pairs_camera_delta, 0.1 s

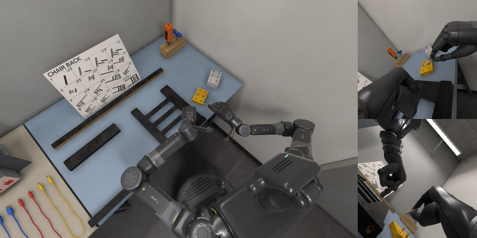R 178 -72 970, -64 -47 61, -38 -49 -78, 0, tips 16 37 124, 17 54 125, 6 45 63, -10 43 56, -22 41 51. L 75 -21 977, 5 11 99, -8 99 -11, 0, tips 21 -44 80, 17 -47 124, 6 -43 75, -10 -40 66, -23 -39 60. Base. Camera 930, 7 -42 -90

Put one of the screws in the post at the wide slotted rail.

R: position x=+13 y=+49 z=+1 rotation rx=+4.5 ry=-8.2 rz=+3.6 thumb thumb_x=+1 thumb_y=+8 thumb_z=-2 index index_x=+1 index_y=-8 index_z=-3 middle middle_x=+0 middle_y=-1 middle_z=+0 ring ring_x=+0 ring_y=-1 ring_z=+0 little little_x=+1 little_y=-1 little_z=+1 | L: position x=+0 y=+0 z=+0 thumb thumb_x=+0 thumb_y=-1 thumb_z=+0 index index_x=-1 index_y=-1 index_z=+0 middle middle_x=+0 middle_y=+0 middle_z=+0 ring ring_x=+0 ring_y=+0 ring_z=+0 little little_x=+0 little_y=+0 little_z=+0 | base forward=+0 left=+0 turn_left=+0.0
